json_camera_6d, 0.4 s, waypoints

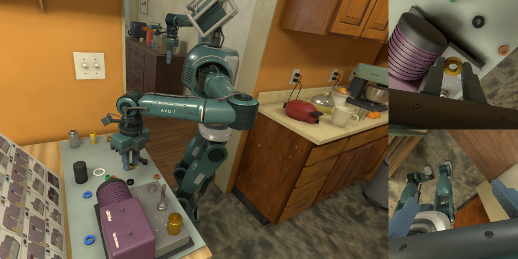R -146 -413 1265, -13 87 47, -2 -48 88, 110. L -202 111 687, -14 87 47, 55 -32 77, 25. Base. Camera 604, 13 -87 -47
{"right": {"position": [-0.146, -0.413, 1.265], "rotation": [-0.991, -0.110, -0.078, -0.016, -0.480, 0.877], "gripper": 0.110}, "left": {"position": [-0.202, 0.111, 0.687], "rotation": [-0.821, -0.366, 0.438, 0.554, -0.325, 0.767], "gripper": 0.025}, "base": [0.000, 0.000, 0.000]}

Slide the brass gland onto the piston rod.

{"right": {"position": [-0.147, -0.413, 1.265], "rotation": [-0.991, -0.110, -0.078, -0.015, -0.480, 0.877], "gripper": 0.110}, "left": {"position": [-0.131, 0.120, 0.639], "rotation": [-0.991, -0.117, -0.059, 0.004, -0.474, 0.880], "gripper": 0.021}, "base": [0.000, 0.000, 0.000]}
